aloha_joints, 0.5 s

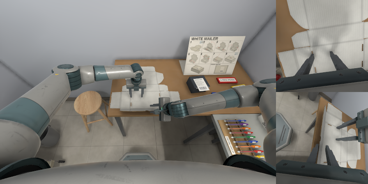R joints 62 43 -112 126 14 -55 15, 465 -102 829, 41 37 -83, 90 -2 44, 30. L joints 66 12 -97 78 68 -74 71, 595 3 795, 0 0 -100, 0 -100 0, 70. Torso joints 823. Base. Head -1 56. Camera 125 -2 1536, 56 -1 -83, -1 -100 0
[1.144, 0.205, -1.690, 1.353, 1.192, -1.292, 1.232, 0.55, 1.075, 0.755, -1.957, 2.207, 0.242, -0.964, 0.266, 0.24, 0.823, 0.000, 0.000, 0.000, -0.014, 0.974]

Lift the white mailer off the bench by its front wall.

[1.135, 0.203, -1.696, 1.341, 1.187, -1.281, 1.218, 0.55, 1.077, 0.755, -1.957, 2.207, 0.245, -0.962, 0.266, 0.12, 0.823, 0.000, 0.000, 0.000, -0.014, 0.974]
